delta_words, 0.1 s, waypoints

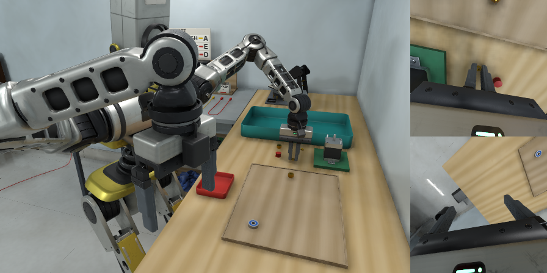R -41 271 363, 0 100 0, 66 0 75, 110. L 317 544 983, 0 100 0, -94 0 34, 11. Base. Camera 1369, -1 42 91, 100 3 0

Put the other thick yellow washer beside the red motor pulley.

R away 1 L down 10 tipaway 0 close 11 B499500500
